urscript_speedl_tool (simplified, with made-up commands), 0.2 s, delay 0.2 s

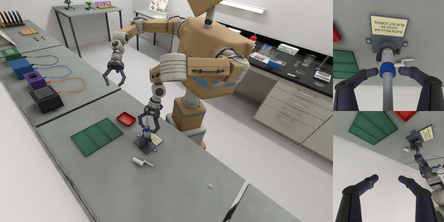R -242 529 759, 4 50 -87, 100 0 5, 46, tips 0 -32 146, 0 31 146. L -44 682 571, -21 93 -31, 82 0 -57, 40, tips 0 28 130, 0 -28 131. Base. Camera 808, 6 68 73, 100 -9 0

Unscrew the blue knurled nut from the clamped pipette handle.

right: speedl(in_tool([-0.002, 0.001, 0.005, 0.00, 0.00, 0.00]), a=5)
right: rq_move(162)
right: set_thumb([0.000, 0.000, 0.000])
right: set_index([0.000, 0.000, 0.000])
left: speedl(in_tool([0.001, -0.005, -0.002, 0.74, 0.02, 1.91]), a=5)
left: rq_move(175)
left: set_thumb([0.000, 0.000, 0.000])
left: set_index([0.000, 0.000, 0.000])
set_base([0.000, 0.000, 0.00])
